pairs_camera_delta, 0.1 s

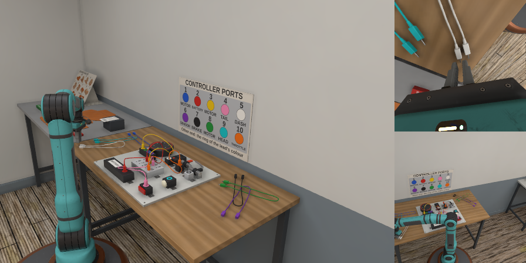R -720 54 1848, -6 94 33, -13 32 -94, 12. Base. Camera 725, 3 -94 -33

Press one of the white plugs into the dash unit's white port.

position x=-3 y=+21 z=+7 rotation rx=-0.3 ry=+0.6 rz=-1.8 | base forward=+0 left=+0 turn_left=+0.0
